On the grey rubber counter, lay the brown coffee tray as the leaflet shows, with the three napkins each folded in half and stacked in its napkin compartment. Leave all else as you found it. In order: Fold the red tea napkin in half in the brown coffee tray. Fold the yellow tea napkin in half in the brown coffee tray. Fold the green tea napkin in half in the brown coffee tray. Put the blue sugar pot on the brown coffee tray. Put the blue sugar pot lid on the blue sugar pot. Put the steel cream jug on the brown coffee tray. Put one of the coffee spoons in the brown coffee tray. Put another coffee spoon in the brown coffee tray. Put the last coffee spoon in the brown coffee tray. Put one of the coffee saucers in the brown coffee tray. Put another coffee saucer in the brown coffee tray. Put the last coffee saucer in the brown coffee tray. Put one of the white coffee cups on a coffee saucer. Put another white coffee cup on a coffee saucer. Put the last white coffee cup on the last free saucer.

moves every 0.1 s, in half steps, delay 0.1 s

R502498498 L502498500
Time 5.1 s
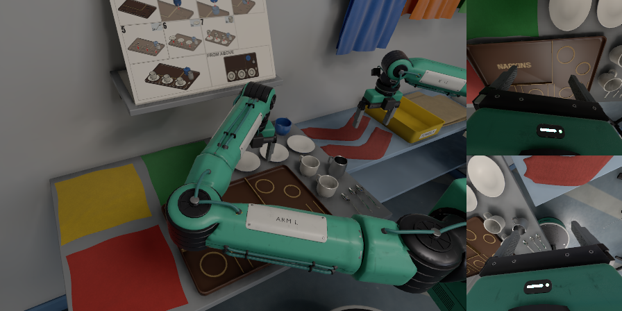C541 R630647470500600500597499525110e720605455 L523656424500600500597500525110e491614338

R501500494500504500500 L507498496500504500500
R499500486500512500493 L515496495500512500493
R497502476500520500500 L523496491500520500500
R493502469500528500495 L530496489500528500495
R492504463500532500500 L534496488500532500500
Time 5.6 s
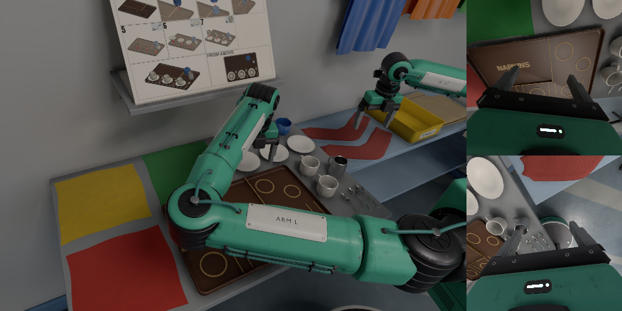C541 R629647467501600500599499515098e720605455 L526656423500600500599500515098e491614338

R490504463500532500496 L536496488500532500496
R492504463500532502500 L536498488500532500500
R492504463500534502495 L536498488500534500495
R492504463500534500500 L537496490500534500500
R490504463500532500495 L537496490500532500495
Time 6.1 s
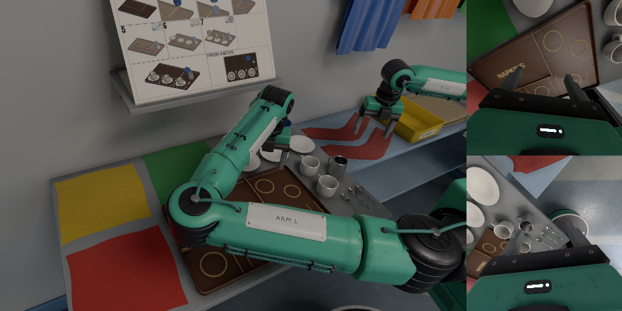C541 R626649457500600501599500484089e718605455 L535656420500600500599500484089e491614339

R490504465500532500500 L534496488500532500500
R492504463498532500496 L536496488500532500496
R492504463498532500500 L536496488500532500500
R492504463500532500495 L536498488500534500495e503494514
R492504463500532500500 L534498488500534500500
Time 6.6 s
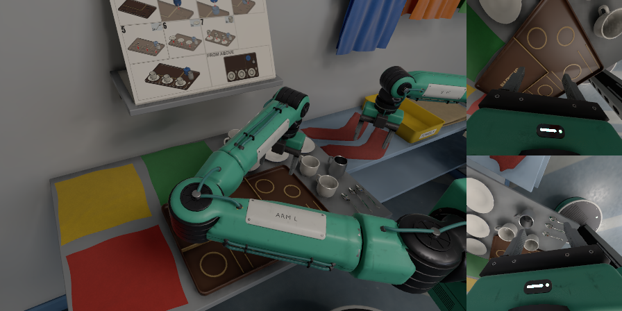C541 R623650448501600500590499456075e715604455 L543655418500600500590500456075e492615342

R492502465500534500495 L536496488500532500495
R492502465500532502500 L536496488500532500500
R490504463500532502496e485492499 L536496488500532500496
R490504463500532500500 L536496488500532500500
R492504463500532500495 L536498488500532500495
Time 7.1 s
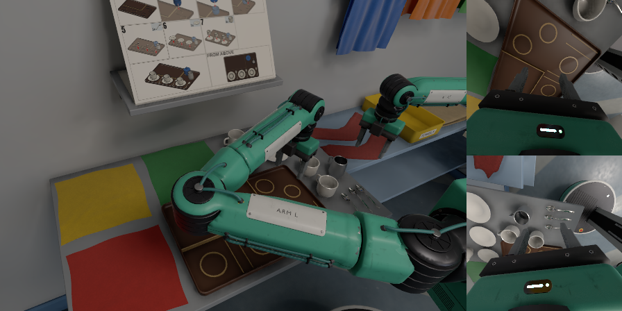C541 R620652439500600500572500431066e711603455 L552655415500600500572500431066e492614345

R492504463500532500500 L534498488500532500500
R492504463500534500496 L534496488500532500496
R490504463498534500500 L536496488500534500500
R492504463498532500495 L536498488500534500495
R492504463500532500500 L536498488500532500500
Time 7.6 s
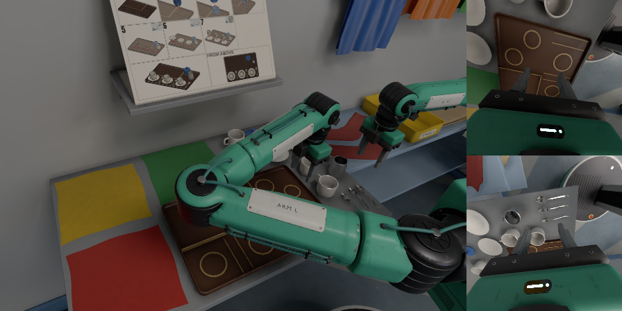C541 R617653429500600500548500412052e706601455 L561655412500600500548500412052e494614350

R492504463500532500500 L535496490500532500500
R493504469500528502500 L531496491500528500500e504496520
R495502477500520502500 L524498490500522498500e505494513
R499500486500512500500 L515498495500512500500
R501500494500506500497 L507498496500504500497
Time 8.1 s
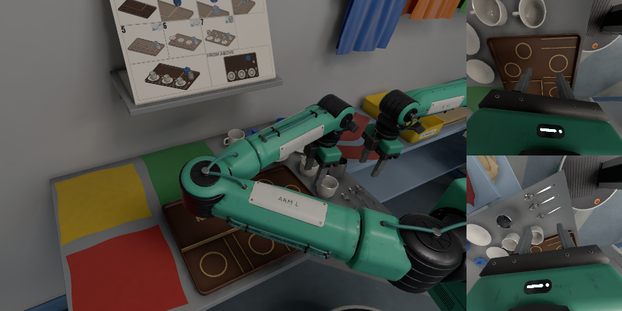C541 R615655422500600500526500403052e702600454 L568655410500600500525500403052e495613355

R502498498500502500497 L503498497500500500497
L502498498
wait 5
R504498499 L504496499
hold
R503498497 L503496497
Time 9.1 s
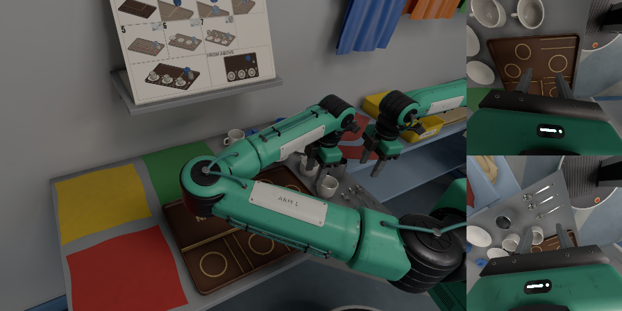C541 R615655422500600500524500403049e701600454 L569655410500600500525500403049e495613356

R503498497 L503498497
hold
hold
B500505501
B500512503
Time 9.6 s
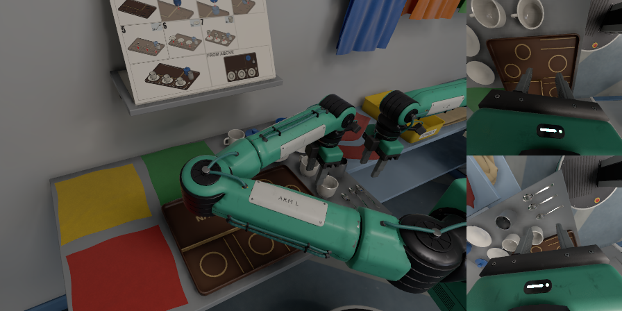C541 R615655421500600500524500403049e701600454 L569654410500600500525500403049e495612356

B499521505
B499529508
R497498497 B499537510
B499544511
B498551513
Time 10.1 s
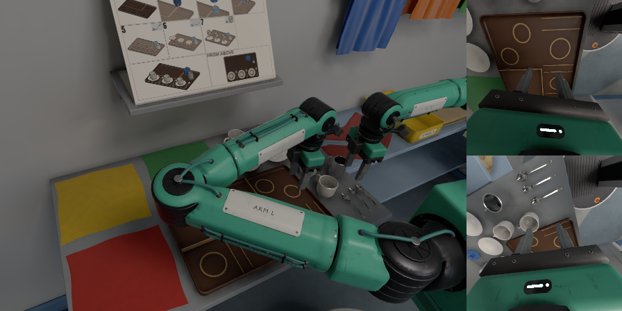C541 R599655416500600500527500404049e687600452 L553654403500600500528500404049e483612349

B498556515
B498561516
B498566517
B497569518
B497571518
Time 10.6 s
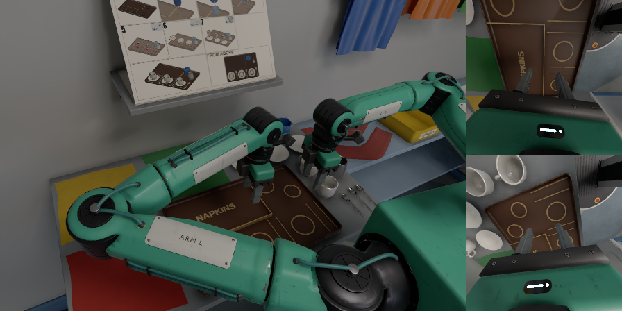C541 R563655404500600500532500405049e651600445 L518654388500600500533500406049e453612331

B497573519
B497574519
B497572519
B497570518
B498568518
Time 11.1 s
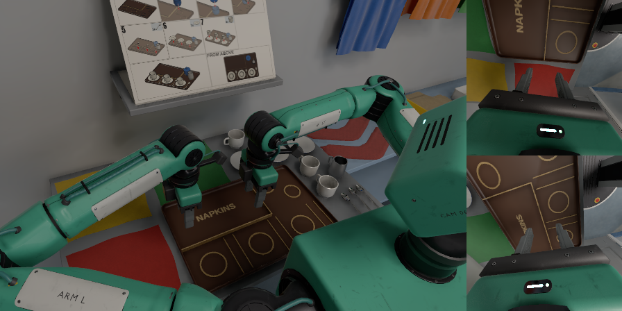C541 R521655385500600500539500408049e606600432 L478655367500600500540500408049e416613305

B498565517
B498560516
B498555514
B498548512
B498542511
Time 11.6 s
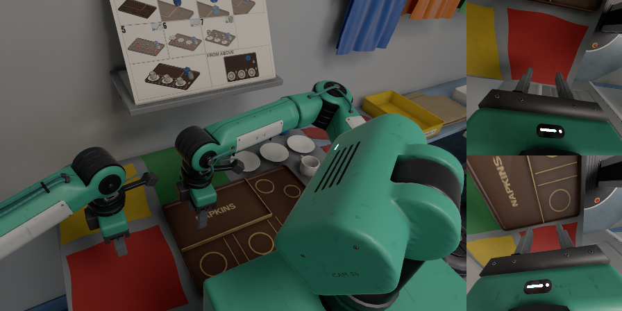C541 R487655368500600500544500410049e568600419 L445655347500600500545500411049e386612281

B499534509
B500527507
B500519505
B499510503
hold
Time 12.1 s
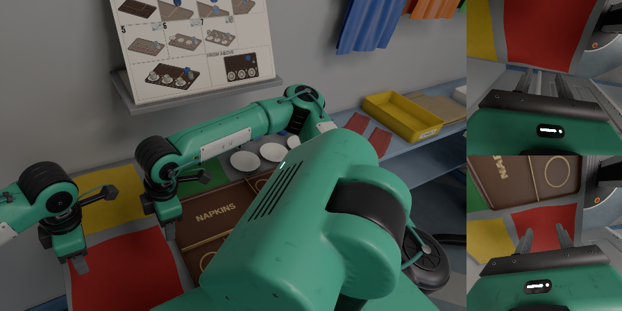C541 R472655359500600500546500411049e549600412 L430655337500600500547500412049e371612268

hold
hold
hold
hold
hold
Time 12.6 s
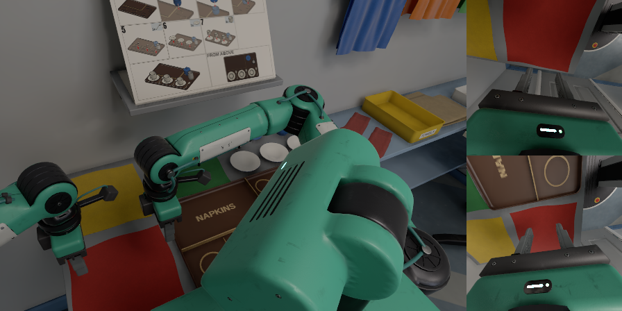C541 R472655359500600500547500411049e548600411 L430655337500600500547500412049e371612267

hold
hold
hold
hold
R498524498 L498524500
R493554497 L494554501
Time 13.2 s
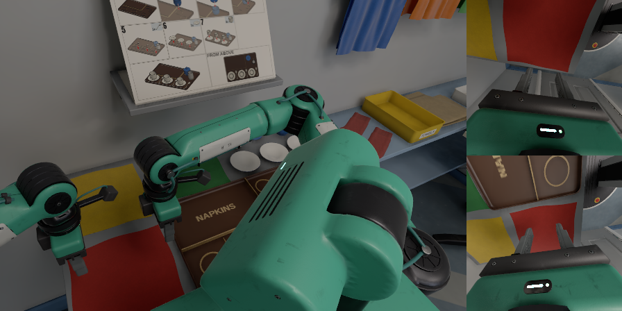C541 R472655359500600500547500411049e548600411 L430654337500600500547500412049e371612267

R487582497 L488580503
R485594497 L486592503
R487594497 L486594503
R489584498500498502500 L488584503
R491568498 L492568502e501520496
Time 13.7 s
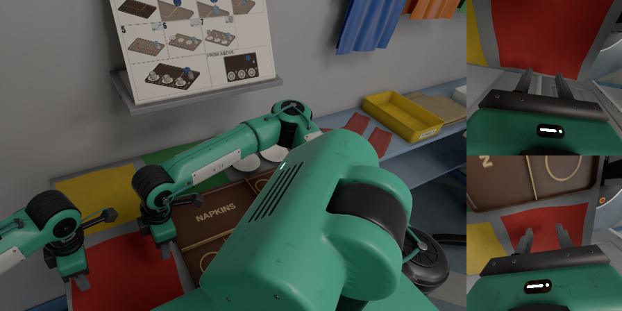C541 R468675359501600500547500411049e544612411 L427675338500600500547500412049e371621264

R495554497 L496552501
R498538498 L498536500
R502526500 L502526500
R502518500 L502518500
R502516500 L502514500
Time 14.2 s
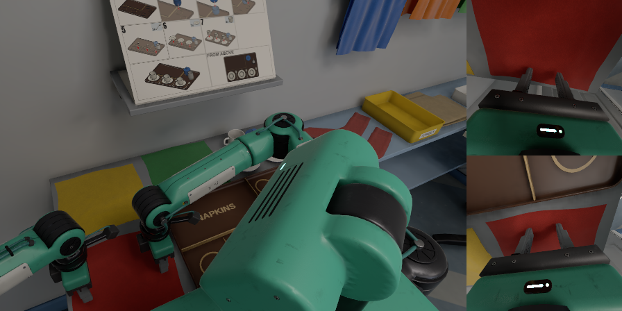C541 R467689359500600500547500412049e542620410 L425689338500600500547500412049e371626264

R502512500 L502512500
R502508500 L502510500
R502504500
hold
L502498500
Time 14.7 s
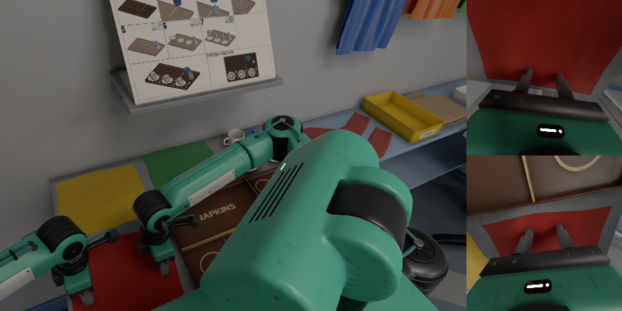C541 R466692359500600500547500412049e542621410 L425692338500600500547500412049e371627264

hold
hold
L502502500
L502504500
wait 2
R502502500500500500492 L502502500500498500492
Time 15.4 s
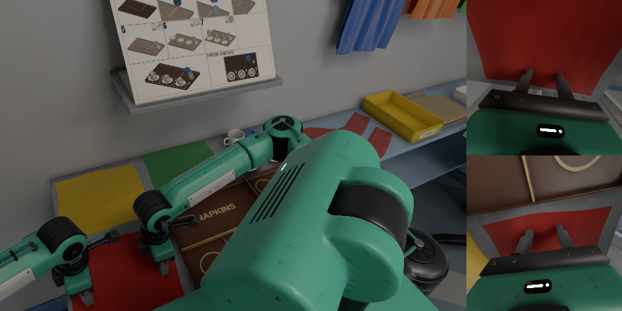C541 R466692359500600500547500412049e542621410 L425692338500600500547500412049e371627264

hold
L502502500500500500500
hold
hold
hold
R504502499500500500493 L502502500500500500493
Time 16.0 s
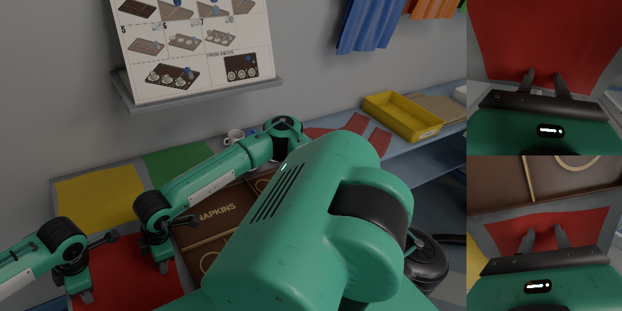C541 R466692359500600500547500412042e542621410 L425692338500600500547500412042e371627264

hold
hold
hold
R502502500500500500492 L502502500500500500492
hold
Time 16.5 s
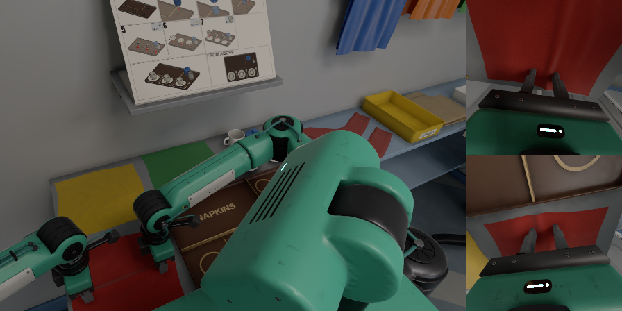C541 R467692359500600500547500412028e542621410 L425692338500600500547500412028e371627264

hold
hold
R502502500500500500493 L504502499500500500492
hold
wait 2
R504502499500500500492 L502502500500500500493
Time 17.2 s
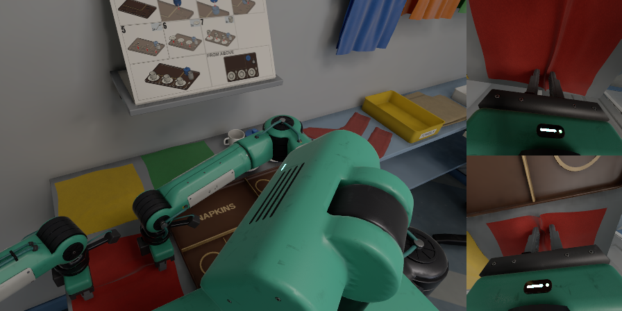C541 R466692359500600500547500412021e542621410 L425692338500600500547500412020e371627264

hold
hold
hold
R504502499500500500493 L502502500500500500493
R504502499500500500493 L502502500500500500493
R502502500500500500495
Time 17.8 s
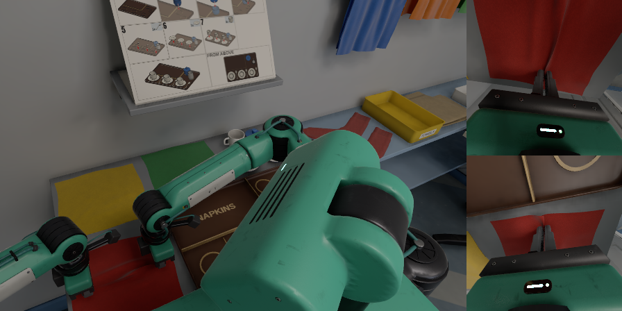C541 R466691359500600500547500412005e542621410 L425692338500600500547500412005e371627264

hold
hold
R504502499
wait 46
R504494499 L502494500
R504484499 L502482500
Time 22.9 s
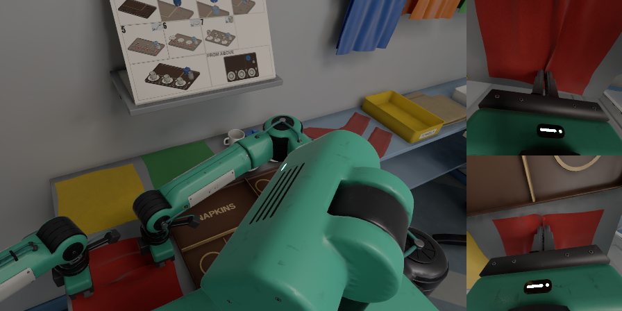C541 R466691359500600500547500412002e542621410 L425692338500600500547500412005e371627264

R502468500 L502466500500500500495
R502454500 L502454498
R502446500 L502448498
R502442500 L504442499
R502436502 L504436501
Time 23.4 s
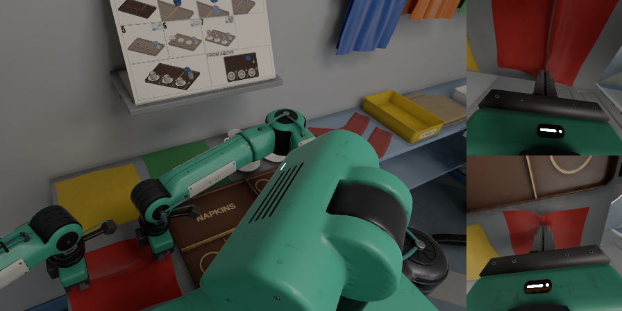C541 R466682359500600500547500412002e542617411 L425682338500600500547500412002e371624263

R501428506 L503428503e500472510
R503426512502500502500e506478501 L505426505502500502500e500468510
R502428518505500503500e510456500 L507428511505500503500
R510430528507498505500e523440501 L513430522507500505500
R516428535512500506500e531440503 L518430533512500506500
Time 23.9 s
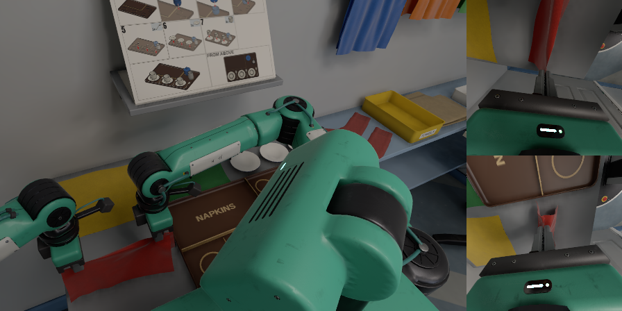C541 R466663362498600503547503412002e544607411 L426664340499600503547503412002e371617265

R518444535510500506500e532466505 L520444533510500506500
R514460528507500505500e524482505 L516460527507500505500
R509480514504500501500e513492503 L509480514505500503500
R505494503
hold
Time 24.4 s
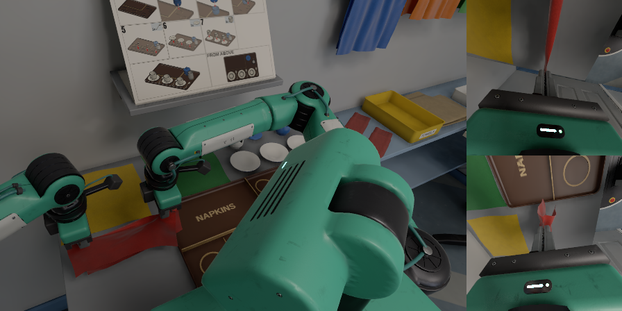C541 R470653369495599509547510412002e551597412 L429653347495599509547511412002e372612273

L502498500
hold
hold
hold
hold
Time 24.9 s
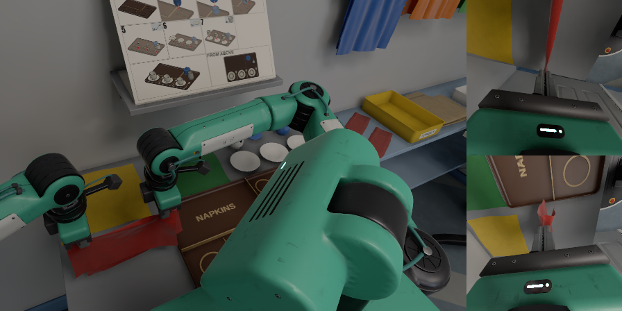C541 R470653369495599509547510412002e551597412 L429653347495599509547511412002e372612273

hold
hold
R502498500
hold
hold
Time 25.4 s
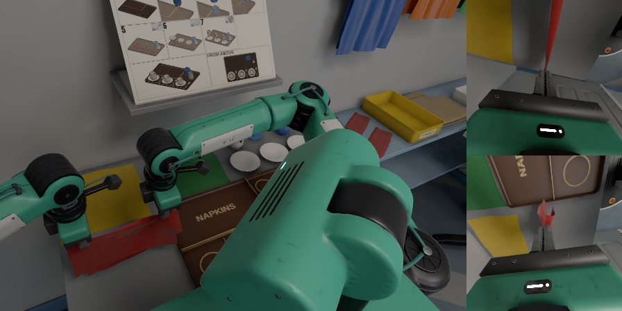C541 R469653369495599509547510412002e551597412 L429653347495599509547511412002e372612273

hold
hold
hold
hold
hold
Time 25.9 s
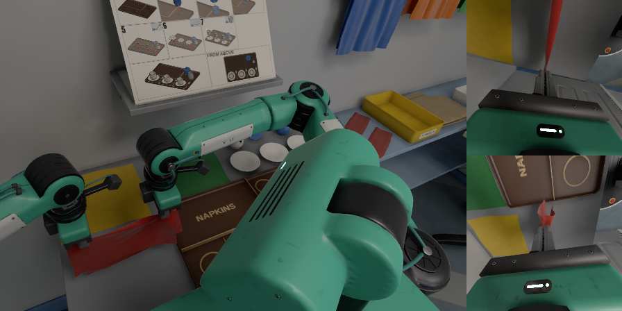C541 R469653369495599509547510412002e551597412 L429653347495599509547511412002e372612273

hold
hold
hold
hold
hold
R518498518502500502500 L518498518502500502500
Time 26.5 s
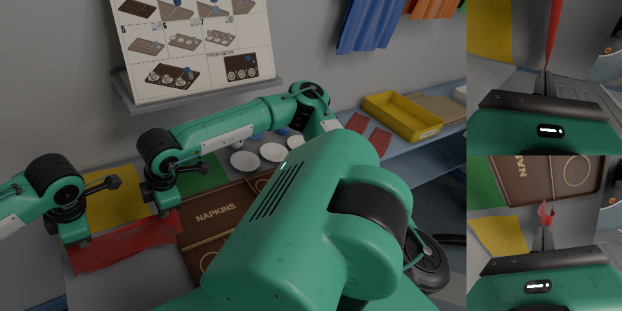C541 R469653369495599509547510412002e551597412 L429653347495599509547511412002e372612273

R536498541505500503500 L536498541505500503500
R556500565507500505500 L555500563507500505500
R565500578510500506500 L566500575510500506500
R567500579512500506500 L566500577512500506500
R564500576512500506500 L564498576512500506500
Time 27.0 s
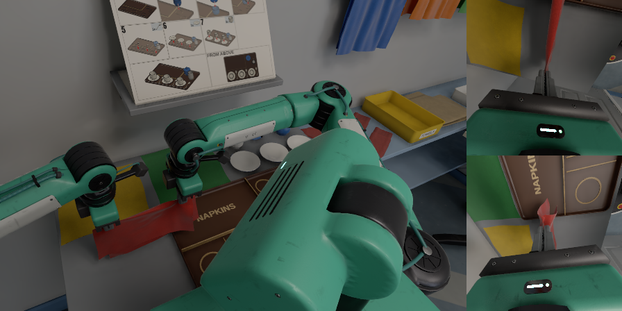C541 R481653383491599515547517413002e566598416 L440654361492599515547517413002e375611289

R561500572511500504500 L559500573512500506500e540494589
R559502573511500504500 L559500571512500506500e541492581
R557502569512500506500 L557502569512500506500e544496576
R554502568512502506500 L554502566512500506500e544498570
R552502566512502506500 L549502565512500506500e543498562
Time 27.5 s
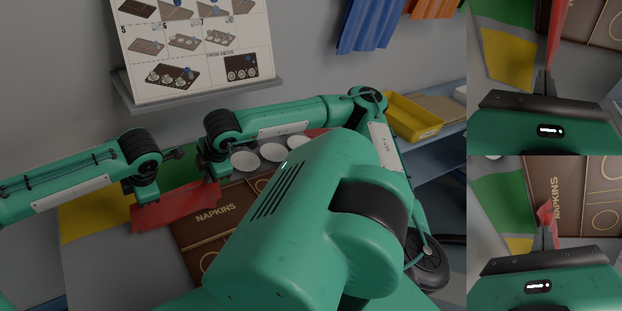C541 R496654402487596524546528416002e589600417 L455654381487596524546527415002e386610313

R549504563512500506500 L547502563512500506500
R547504563511500504500e569510489 L547502561512500506500
R547502563509500504500e564508486 L545502562512500506500
R544504560509500504500e558512485 L542506558509500504500
R539508555509500504500e552518486 L539508555509502504500
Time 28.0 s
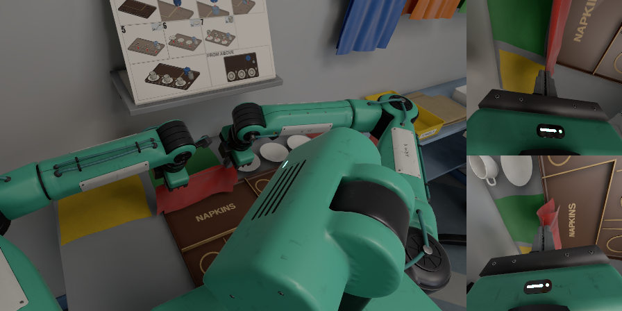C541 R508655420482593532544537418002e608603414 L468656398482593532544537418002e399609329

R530510544509500504500e536514488 L528508543509502504500
R521512530509502504500 L519512529509500504500
R512518516 L510520516507500503500
R506526509504500501500 L504526507505500503500
R505530505504500501500 L503530503505500503500
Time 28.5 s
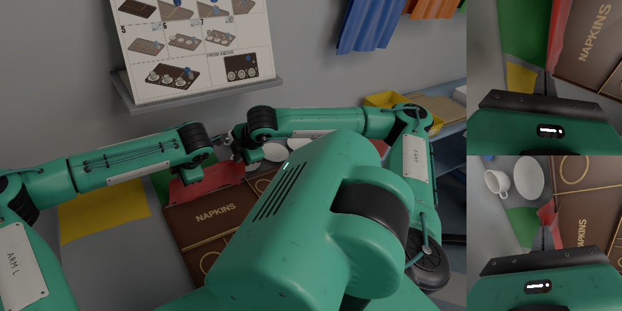C541 R515659429479590538542543421002e618607411 L474660407479590538543543421002e407610336

R506528501505500503500 L504528501505500503500
R510522490507500503500 L510524488505500503500
R515520476507500503500 L513520475507500503500
R516518464507500503500 L514518464507500503500
R518518459505500503500 L516518460505500503500
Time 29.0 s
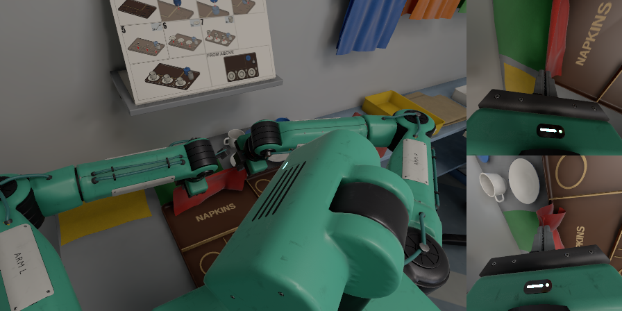C541 R517666427477588542542548423002e621611410 L477667405477587543541548423002e408614338

R516520462504500501500 L516522462505500503500
R517524465504500501500 L515524466
R515526468505500503500 L513528466504500501500e505510505
R515528468505500503500 L513530466505500503500
R515530468504500501500 L515528468505500503500
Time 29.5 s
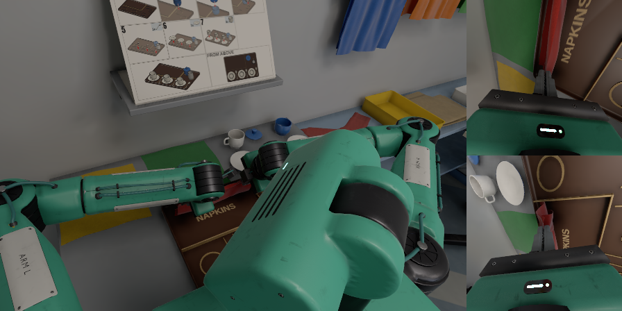C541 R522673418475585546540552425002e626615408 L481674396476585547540553425002e408617338

R516528470504500501500 L513528468
R516526472504500501500e505510495 L512526471502500502500
R514524472 L512526471503500503500
R514524472502502502500 L512524473
R515526474504502501500 L512524473502498502500
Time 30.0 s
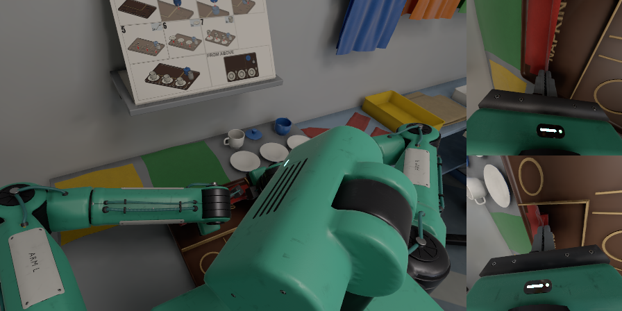C541 R525680410473583548540555427002e628618407 L485681388474583549539556427002e410621339

R513524477 L511522475
R511520477502500500500 L509520475502500502500
R508514480502500500500 L506516480502500502500
R505510487 L505510485502500502500
L502504491
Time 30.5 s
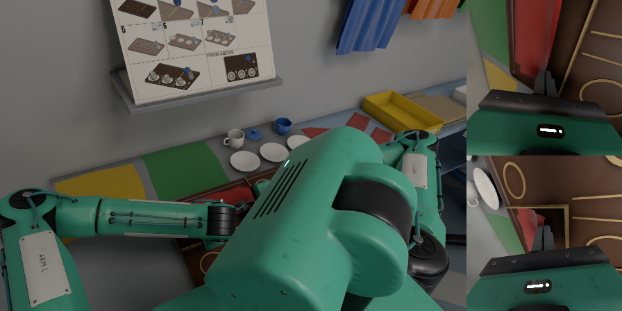C541 R528686405473582550539557428002e629623406 L488687383473582550539557428002e412626341

R502500498
hold
hold
R500498498500500500520 L497498497500500500520
hold
L500498498
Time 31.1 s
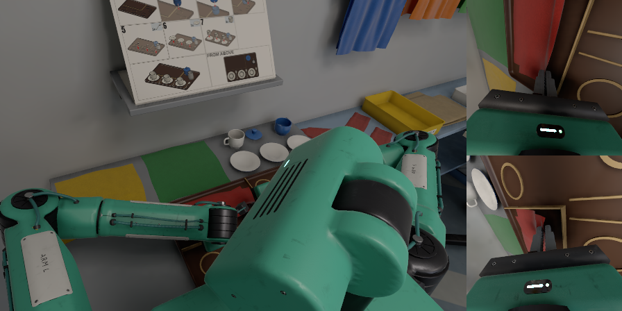C541 R529686405473582550539557428016e629623406 L488687383473582551539557428004e413626341

hold
hold
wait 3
R497496497 L497498497
R495496497
R497498497 L497500497
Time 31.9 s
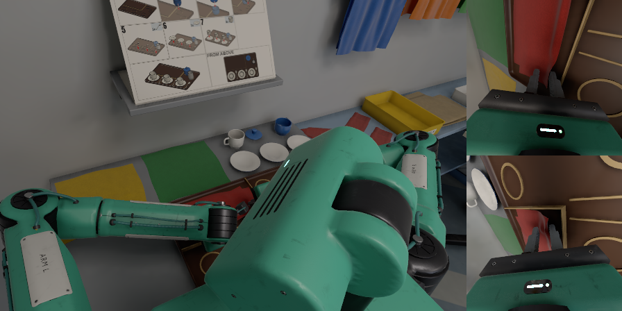C541 R529686405473582550539557428022e629623406 L488687383473582551539557428022e413626341

hold
hold
R502490491 L502490491
R505482485 L505482485
R506478482 L508474482
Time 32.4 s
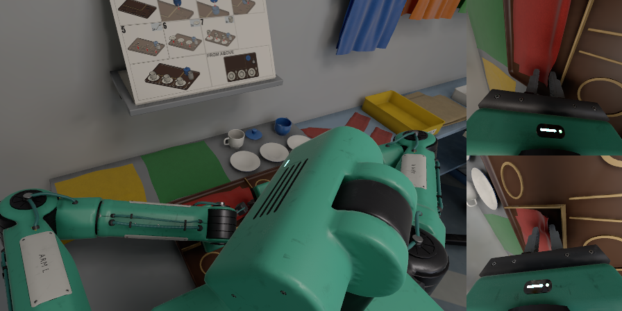C541 R529686404473582550539557428022e629623406 L488687382473582550539557428022e413626341

R506484488 L510474481
L506482488
R500498498
hold
L499498496
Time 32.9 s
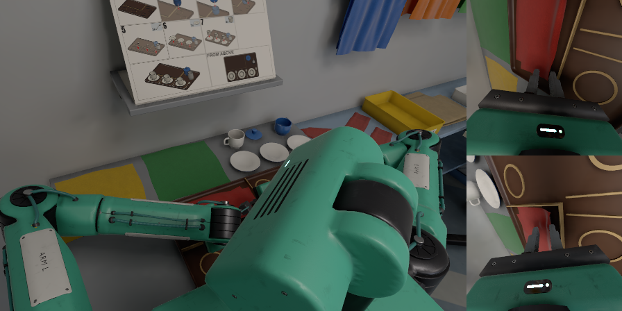C541 R530683402473582550539557428022e630622406 L490682379473582551539557428022e413624341

R498498498 L500498498
R497496505495500497500 L497498503493500497500
R495492513486500493500 L494498512486500493500
R491490523479500488500 L490496519479500488500
R488490529474500485500e484470512 L491496523474500485500
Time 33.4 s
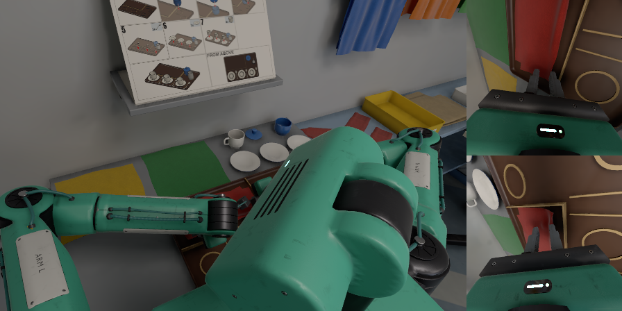C541 R529682404476586545541551424022e630621406 L489682381476586545541551424022e412624341

R487492532472500486500 L491498523472500484500
R487494532472500486500 L491498523472500484500
R489498531472500486500 L493498522472500484500
R488502529472500486500 L495502522472500484500
R487510534472500484500 L493512522472500484500
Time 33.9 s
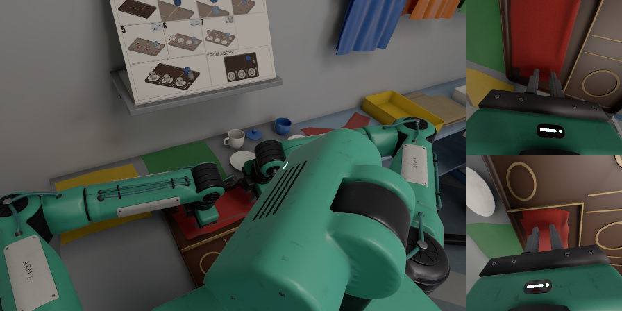C541 R526682413488597521546524414022e624615409 L486682388489597521546523414022e409626338

R485518534472500486500 L493520522474500485500e507516503
R489522525477500489500 L495524515479500488500
R494522512484500491500 L499522506484500491500
R498518502491500496500 L502518498490500494500
R500516498498500498500 L500514498498500498500
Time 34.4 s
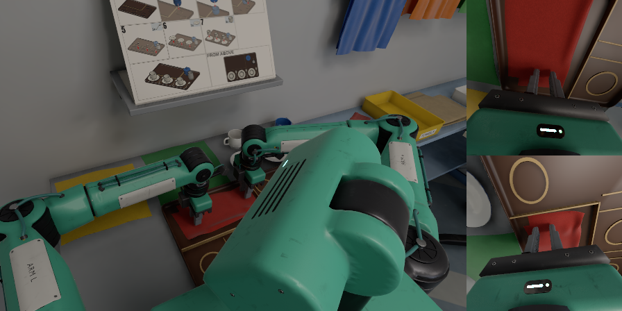C541 R523687420499600501547501412022e615617413 L485688392499600500547500412022e410630338

R501512496 L500512498
R500508498 L500508498
hold
hold
hold
R499502496 L500502498
